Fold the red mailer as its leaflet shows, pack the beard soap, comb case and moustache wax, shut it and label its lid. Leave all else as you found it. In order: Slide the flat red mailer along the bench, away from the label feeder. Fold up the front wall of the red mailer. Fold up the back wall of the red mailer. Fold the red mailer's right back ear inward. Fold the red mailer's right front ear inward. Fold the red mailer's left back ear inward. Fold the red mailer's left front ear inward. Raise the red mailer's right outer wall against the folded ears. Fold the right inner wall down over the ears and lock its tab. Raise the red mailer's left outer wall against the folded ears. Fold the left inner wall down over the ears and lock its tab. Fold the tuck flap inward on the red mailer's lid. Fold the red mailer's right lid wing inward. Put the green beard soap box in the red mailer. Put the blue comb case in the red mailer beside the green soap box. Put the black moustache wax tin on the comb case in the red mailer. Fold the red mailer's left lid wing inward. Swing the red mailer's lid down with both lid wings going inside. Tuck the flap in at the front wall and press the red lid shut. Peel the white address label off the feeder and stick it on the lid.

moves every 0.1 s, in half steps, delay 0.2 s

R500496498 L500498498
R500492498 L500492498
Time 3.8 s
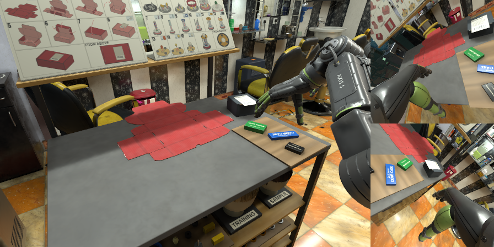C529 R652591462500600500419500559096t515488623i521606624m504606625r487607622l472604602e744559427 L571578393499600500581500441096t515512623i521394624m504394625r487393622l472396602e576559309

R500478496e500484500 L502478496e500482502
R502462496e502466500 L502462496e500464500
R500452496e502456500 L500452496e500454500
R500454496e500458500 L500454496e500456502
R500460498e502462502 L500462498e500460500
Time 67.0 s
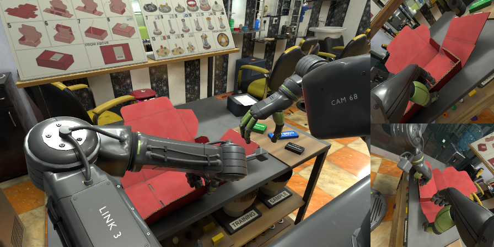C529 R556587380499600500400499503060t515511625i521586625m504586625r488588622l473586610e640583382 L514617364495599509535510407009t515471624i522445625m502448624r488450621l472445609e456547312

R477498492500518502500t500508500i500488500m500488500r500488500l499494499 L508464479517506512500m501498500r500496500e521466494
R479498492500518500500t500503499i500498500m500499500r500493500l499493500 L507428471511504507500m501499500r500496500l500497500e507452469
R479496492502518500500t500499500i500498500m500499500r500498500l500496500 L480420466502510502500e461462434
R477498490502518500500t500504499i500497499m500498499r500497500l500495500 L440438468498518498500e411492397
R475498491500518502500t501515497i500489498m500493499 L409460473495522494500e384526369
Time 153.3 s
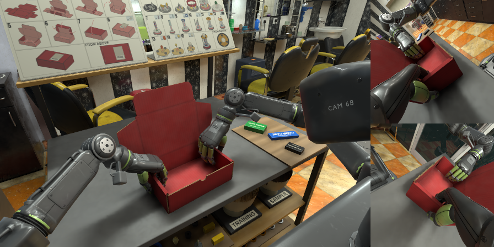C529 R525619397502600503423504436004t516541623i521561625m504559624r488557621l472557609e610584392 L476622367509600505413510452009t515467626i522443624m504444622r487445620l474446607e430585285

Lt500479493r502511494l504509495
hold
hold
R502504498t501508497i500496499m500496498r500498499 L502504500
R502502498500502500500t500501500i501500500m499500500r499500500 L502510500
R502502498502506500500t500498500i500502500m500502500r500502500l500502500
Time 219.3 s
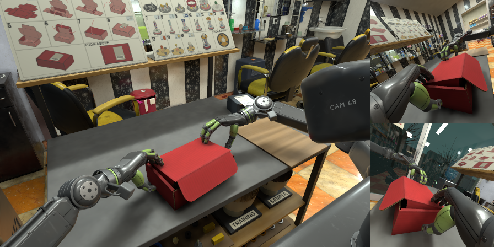C529 R526607402452580463416446493067t515506625i521587626m504590625r487588622l473590609e631595386 L477608366547580537479551417060t515491624i521418626m505413625r487414622l473416611e426586257

R495460513498506496500m499496500 L495456490m499505500r500501499
R491424525497508494500 L488414481
R479424530503498494500m499500500 L489396475496496502500m500501500
R465450534513488493500m500501500 L494404477492490505500m500498500
R457484533519480492500 L500430484488480505500r500500501
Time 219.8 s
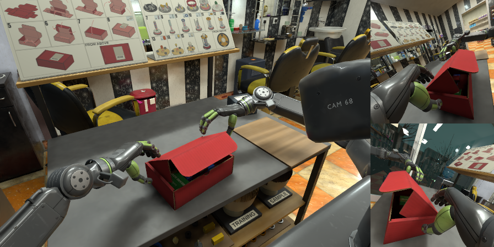C529 R524597406453581464414448496066t515506625i521588625m504586625r487588622l473590609e629591387 L475597364547580536479550416059t515491624i521416626m503418625r488416621l473416611e426583256

R456508527521476494500e413476519 L505456489485474508500
R460520522521474494500 L507468493483470510500
R460522520523474494500m500501500 L511474493483468510500
R455526515523474494500 L511480493483466508500l499497499
R446526506521474494500 L510480495483466508500e509454529
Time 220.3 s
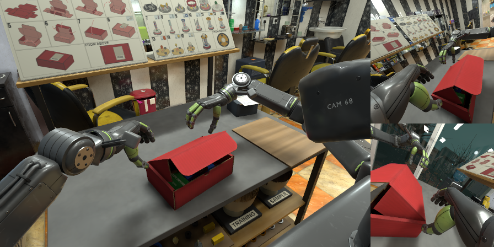C529 R513597415466589471415457469066t515506625i521588625m504587625r487588622l473590609e606584392 L475582361533588535495538408060t515491624i521416626m503416625r488415622l473416611e427572255

R434528483516482496500 L510480497483468510500e512450535
R427530459508490497500 L510484497483468510500e514452541
R438528440504496498500 L514486499483468510500
R451522433 L514484499481468510500
R475512456 L516484500481468510500
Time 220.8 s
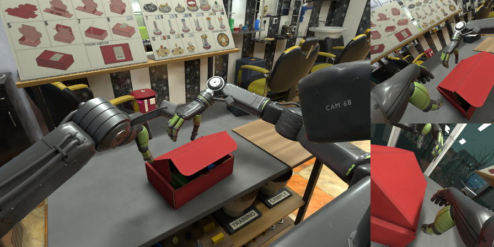C529 R496605410474594478421466450067t515506625i521588625m504588625r487588622l473590609e584582390 L476578360516595527523524406060t515491624i521416626m503416625r488416622l473417611e429560263

L516486502483470510500
R502498498500500502500 L519486506483470510500
L523486510483468510500
L540488520485472510500
R504498500 L556492532487478507500e568448575
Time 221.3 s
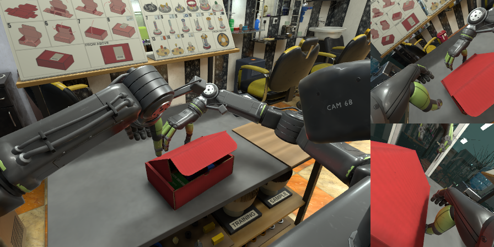C529 R491608403474594479421466449067t515506625i521588625m504588625r487588622l473590609e584585390 L480574360501599514549511413060t515491624i521416626m503416625r488416622l473417611e436547277

L573496547492486505500e572458577
L584500558e572474579
L589502563500500500500e574484579
L582502558e573490567
L552500533e546498539
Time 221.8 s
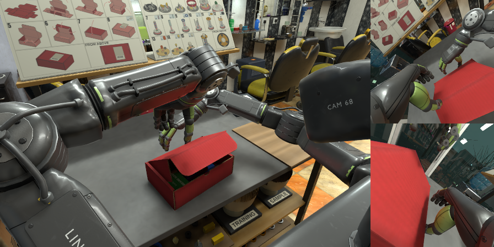C529 R491608403474594479421466449067t515506625i521588625m504588625r487588622l473590609e584585390 L497573373495600505561507421060t515491624i521416626m503416625r488416622l473417611e454535298

L519498508
hold
hold
hold
hold
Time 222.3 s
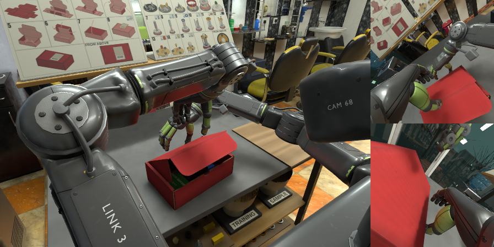C529 R491608403473594479421466449067t515506625i521588625m504588625r487588622l473590609e584585390 L506574379496600505560507421060t515491624i521416626m503416625r488416622l473417611e464533307

R501498494 L509522485507500505500
R503498490 L517548470513500509500
L520556464515500511500
L517554468517500512500
L510550481522500518500
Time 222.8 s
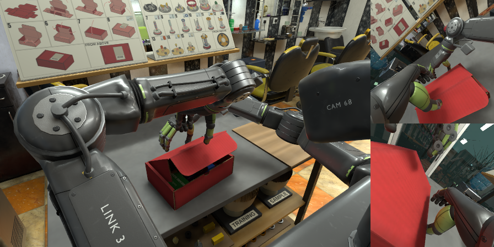C529 R491608402473594479421466449067t515506625i521588625m504588625r487588622l473590609e585585391 L509580376491599512560515421060t515491624i521416626m503416625r488416622l473417611e464534307

L500544498522500518500
Rt501500499 L488540517509500505500e501512514
L475538533491500493500
R500498498 L470532537478500484500
L473526533474500481500t501495501
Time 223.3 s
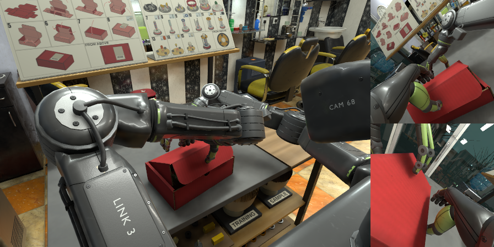C529 R492608402473594479421466449067t514506625i521588625m504588625r487588622l473590609e585585391 L509592375481595525557532424062t514493624i521416626m503416625r488416622l473417611e466535310

R500498498500502500500t502499500 L488522515491500493500t501493501
L501522494509500507500t501490501
Rt504500501 L510520481515500511500t502487501
L514516478511500507500t501493501m501502500r500503500
Rt505500501 L509514485494500497500t501493500i500504500m501506499r500505500l500502498
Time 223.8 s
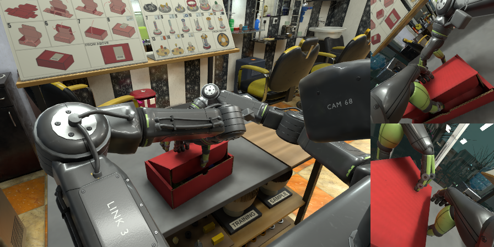C529 R491608402473594479421466450067t513505624i521588625m504588625r487588622l473590609e585585391 L506600379487598516559521422066t514496624i521415626m504414625r488416622l473417611e462541312

L505512493478500484500e490510499
L502514496469500477500m500508500r500501500
Rt504502500 L502518498467500477500t500490500i500506500m500508500r500501499l499500499
L502528498470500479500t500487500i500507500r500502499
R500496500 L500530500474500481500t501484500i500508500m500510500r500502500
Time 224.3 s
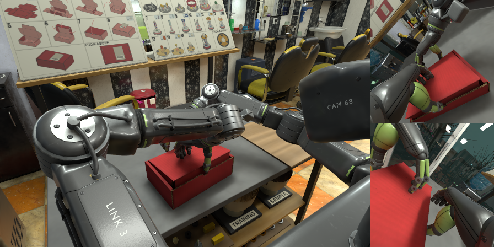C529 R491608402473594479421466450068t514504624i521588625m504588625r487588622l473590609e585585391 L507603377495600506560507420072t515499624i521413625m504410625r488419622l473419609e461542313

R493492513t504502501 L500508498m500503500r500497500l500494500
R486488524 L503496494489502493500t500504500i501498501m500498501r500495500l501496500
R490490519t499500500 L503496494i501498500r500495500
Rt497499499 Ll500499500
Lt500503500
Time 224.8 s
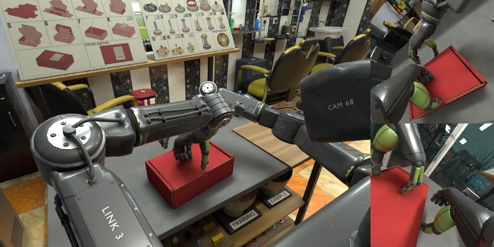C529 R490607406473594478420466450066t518507625i521588625m504588625r487588622l473590609e581584390 L507604377505600493560491421055t515486624i521416626m504417625r488417621l473414609e459546313

Rt498499500
R500498498
Rt499498501i500503501m500501501r500499500 Lm501500500
Rt500493501i501509501m501506501r500484496l500493502
Rt500487500i502511501m502512501r501460479l504468497
Rt500485498i503514498m502515499r502455455l507449476 Li500501500
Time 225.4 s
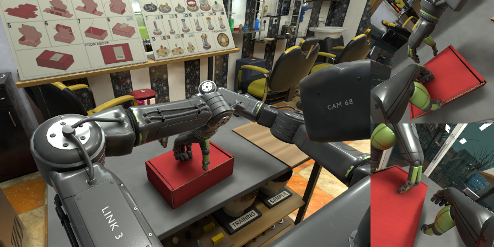C529 R489606406473594479420466450068t515505625i521589625m504588625r487588622l473590609e580584389 L507604377506600492560490421060t515491624i521415625m504415625r488415622l472413609e459546313

Rm502513499r503470452l505458455 L502498498
Rr502490467l502483457
Rl500499475
Rr500500495l500503492
R502494500t500510501i500496500m500494500l500500495 L500494498t500502500i500498500m500498500r500498500l501500501
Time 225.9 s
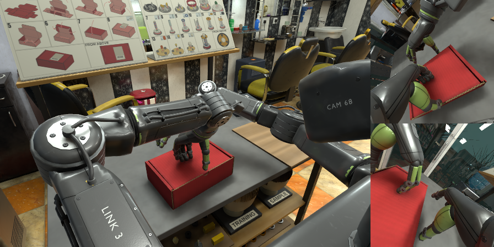C529 R489606406473594479420466450096t515489623i524603625m506606625r490540571l479537570e580584389 L507604377506599492560490421060t515491624i521416625m504415625r488415622l472413609e459546314

R511472507500502500500t500516501i500490500m500488500e502478500 L500474498e500500500
R520450516500504500500t500515501i500491500m500488500 L498456498500502500500l500499500e503478488
R526440521500504500500t500512500m500488500 L486464497504514502500l500499499e485484475
R530444521500506500500t500513500i500493499m500488500 L470482497510526501500e460506468
R542462520502518502500t500514500i500490500m500488500 L460492498512532501500e448520463
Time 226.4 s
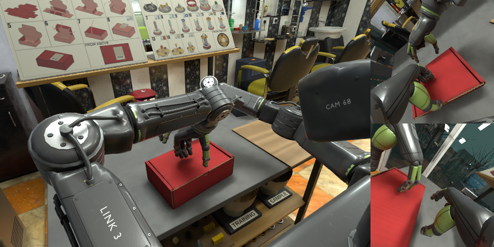C529 R491601408473594479420466451077t515502624i523593626m506596625r490540566l478539560e581580390 L507599377506599491559489420063t515492624i521414625m504414625r487414622l473413610e459544312

R556486518502530504500t500512500i500490500m500488500 L460494498512532501500l500499500e450522461
R568498519503536506500t500510500i500489500m500488500 L464496498510532501500e452524459
R572496517503536506500t500509500i500489500m500488500 L464494498510532501500
R570496515503534506500t500508500i500488500m500488500 L462494498512532501500
R566496517503536506500t500502500m500495500 L460494498512532501500
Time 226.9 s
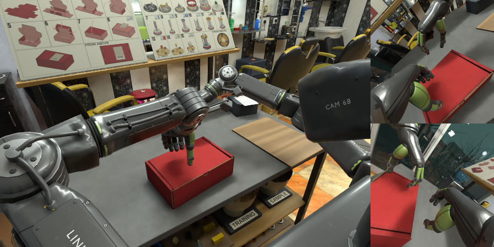C529 R504593415467593487412464468045t515519625i524581626m506578625r490540566l478539560e600578392 L497597377504600499535498406064t515493624i521414625m504414625r487413622l473411609e447548302

R564494518502536504500t500503500i500493500m500496500 L460494498512532501500
R566496517504534504500t500503499i500497499m500498499 L460496498510532501500
R566496517505536506500t501509498i500495499m500495499r500501498l501501498e580492472 L460496498510532501500
R566496517503536506500t500501500i500499500m500499500r500501500l501500500 L462494500510532501500
R566494517503536506500 L462494498512532501500
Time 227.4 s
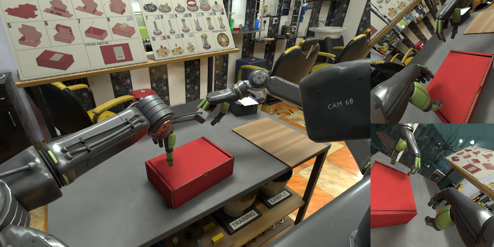C529 R520593420461592500408461495027t515526625i524568626m506568625r490540566l478539560e626580389 L488596377503600508508508401064t515493624i521414625m504414625r487413622l473411609e436557290

R564496518502534504500r500500501l500500501 L462494498512532501500e480526464
R564496518502534504500 L460494498510532503500e485522471
R566496517504536504500t500499500 L462494498510530503500e488524477
R566496517504536504500 L476496498508520501500
R564496518503536506500
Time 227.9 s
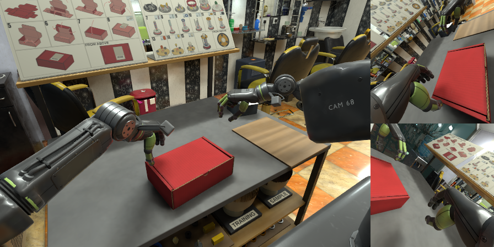C529 R540592427459589518415455527023t515528624i524566626m506566625r490541566l479539560e645578379 L476595378506598517475518405064t515493624i521414625m504414625r487413622l473411609e431564280

R564496518503536506500
R564496518502536504500
R564496518502536504500
R564496518505536506500
R564496518505536506500
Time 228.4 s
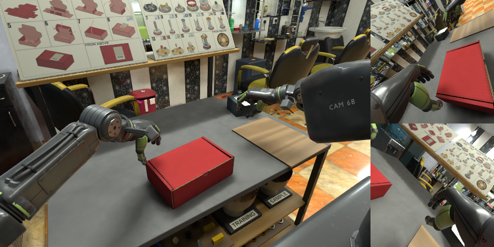C529 R558591434464587534431451552024t515527624i524566626m506566625r490541566l479539560e657579369 L473595378507598520466521408064t515493624i521414625m504414625r487413622l473411609e430567279

R562496518502536504500
R561496522504536504500
R559498524507536505500
R557502530509534507500
R550506539513532509500
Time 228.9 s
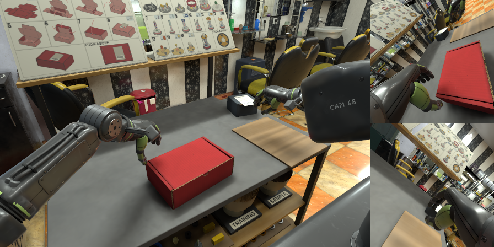C529 R574591440472584546452446569024t515527624i524566626m506566625r490541566l479539560e664580362 L473595378507598520466521408064t515493624i521414625m504414625r487413622l473411609e430567279

R536516557519526508500
R517522571525520509500
R498528581531512511500
R484530578533504509500e468514541
R485520546522500504500
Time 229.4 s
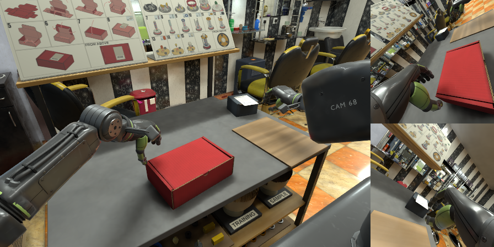C529 R587594455481573565479432571024t515527624i524566626m506566625r490541566l479539560e664582362 L473595378507598520466521408064t515493624i521414625m504414625r487413622l473411609e430567279

R491502513
hold
hold
hold
hold
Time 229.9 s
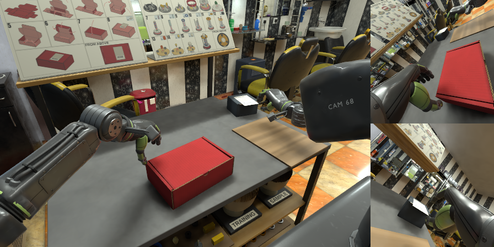C529 R584598467479562576484421559024t515527624i524566626m506566625r490541566l479539560e659584368 L473595378507598519466521408064t515493624i521414625m504414625r487413622l473411609e430567279

hold
L498500498
R498496496
hold
hold
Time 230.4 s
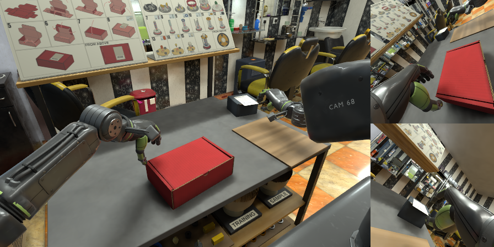C529 R584598467479562576484421559024t515527624i524566626m506566625r490541566l479539560e659584368 L473595378507598519466521408064t515493624i521414625m504414625r487413622l473411609e430567279

hold
R496512517512500503500 Lt500488500i500513500m500512500r500512500l500513500
R490530535523500506500
R486538542527500507500 Lt500489500m500512500r500512500l500511500
R486534540525500505500 Lt500497500i500504500r500505500
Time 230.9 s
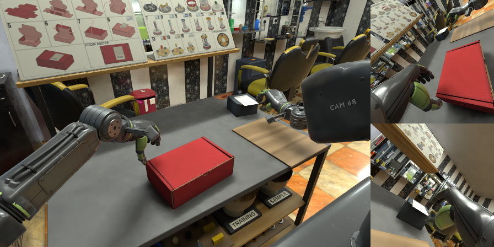C529 R584599468479559578485419556024t515527624i524566626m506566625r490541566l479539560e658585369 L473595378507598520466521408060t515491624i521416625m504416625r487415622l473414609e430567279

R487520533516498502500 Lt500497500
R489504531 Lt500499500
R491496531 Lt500492498i500505499m500503499
R491496529 Lt500497500i500502500m500501500
R494498517 Lt499500500i500499500m499500500
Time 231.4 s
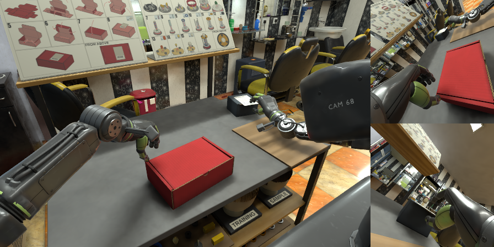C529 R580606481476544587488410542024t515527624i524566626m506566625r490541566l479539560e649593376 L473595378507598519466521408037t515480625i521427625m504428625r487427622l473425609e430567279

Lt500503501
R500496498 Li500498500m500499500
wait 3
Rt500505500i500494500m500495500
hold
Rt500505500i500494500m500495500
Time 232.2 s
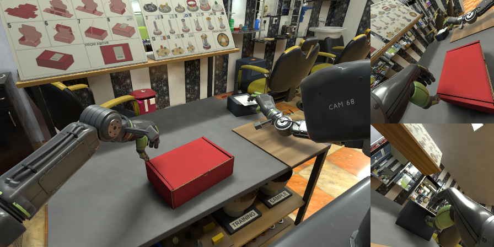C529 R579606484476544587488410542024t515527624i524566626m506566625r490541566l479539560e646594378 L473595378507598520466521408036t515479625i521428625m504428625r487427622l473425609e430567279

Rt500504500i500494500m500495500
Rt500504500i500494500m500495500
Rt500504500i500494500m500495500
Rt500504500i500493500m500495500
Rt500504500i500497499m500495500
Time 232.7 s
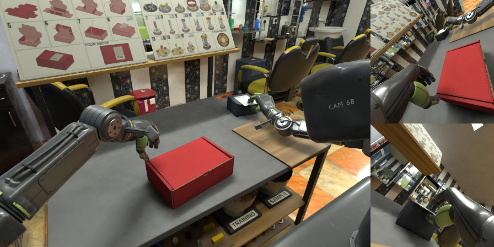C529 R579606484476544587488410542009t515534624i524557626m506558625r490541566l479539560e646594378 L473595378507598519466521408036t515479625i521428625m504428625r487427622l473425609e430567279

Rt500505500i500499499m500495500
Rt500505500i499500499m500498500
Rt500504499i500498499m500498499
Rt501507498i499492498m500496498r500500499l500500499
Rt501511496i498490497m499493497r500500497l500500497
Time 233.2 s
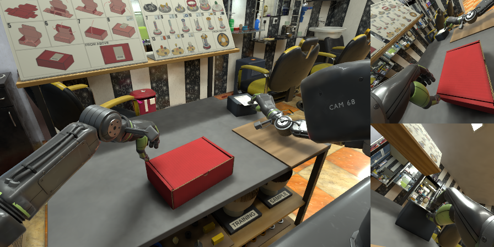C529 R579606484476544587488410542001t515537625i524553626m506553626r490541566l479539560e646594378 L473595378507598520466521408036t515479625i521428625m504428625r487427622l473425609e430567279

Rt501514494i497489496m499492496l501500497
Rt501514495i497489496m499493496r500500497
Rr500500497l501501498
Rl501501498
Rr500500497l500500498
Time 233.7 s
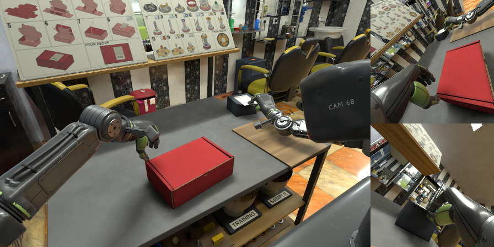C529 R579605484476543587488410542000t515538624i524551626m506552626r490540563l479539557e645594378 L473595378507598519466521408036t515479625i521428625m504428625r487427622l473425609e430567279

Ri497491497r500500497l500500498
Rl500500498
Rr500501497l500501498
hold
R501492492
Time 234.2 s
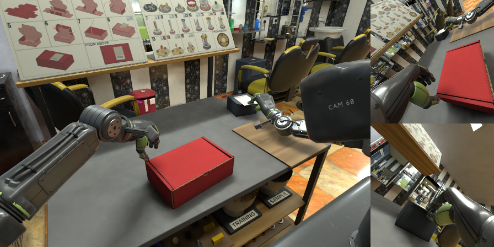C529 R579605484476543587488410542000t515539624i524551626m506552625r490540559l479540554e645594378 L473595378507598519466521408036t515479625i521428625m504428625r487427622l473425609e430567279

R503476486r499501499l500501499
R504460478
R505450471500500500500
R505450475r500501499
R504456479
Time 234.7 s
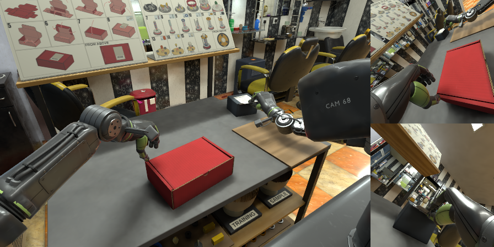C529 R579602483476544587488410542000t515540624i524550626m506552625r490542557l478541552e648592377 L473595378507598519466520408036t515479625i521428625m504428625r487427622l473425609e430567279

R504458479
R504458478e517476488
R505452473
R506446465
R508442461
